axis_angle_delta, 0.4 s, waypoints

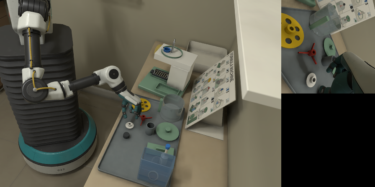R 393 -499 835, -11 -39 -91, 96 -28 1, 22, tips 15 21 125, 15 73 125, 7 44 74, -10 40 66, -22 39 59. Base. Camera 158 -1181 1633, 27 69 -67, 96 -27 11

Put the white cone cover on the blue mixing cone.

position: -0.4 -0.3 -1.2; rotation: -0.17 0.89 -0.43 0.1; gripper: 2.3; index: 0.0 0.1 0.0; middle: 0.0 0.0 -0.1; ring: 0.0 0.0 0.0; little: 0.0 0.0 0.0
base: 0.0 0.0 0.0
